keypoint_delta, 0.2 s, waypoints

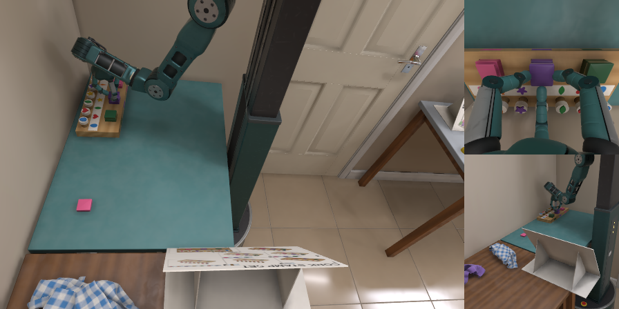R -353 849 949, 1 100 0, -41 1 -91, 30, tips 0 -29 152, 26 15 151, -10 6 146. Base. Camera 919, 13 77 63, 99 -16 0

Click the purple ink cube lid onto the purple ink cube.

R499503500495500486507500514t501516493i483482490m500499501 B500500500
